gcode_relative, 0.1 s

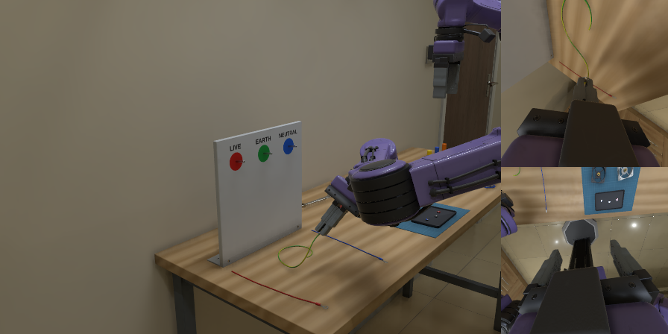R 341 -111 1202, 0 0 -100, 0 -100 0, 94. L 503 218 909, 45 41 -79, -87 3 -48, 4. Camera 23 1101 1340, 59 -76 -27, -79 -61 -3

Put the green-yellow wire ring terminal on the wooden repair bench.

T2 G91 G1 X-4.4 Y0.4 Z-10.6 A2.5 B2.0 C-2.4 S0.0
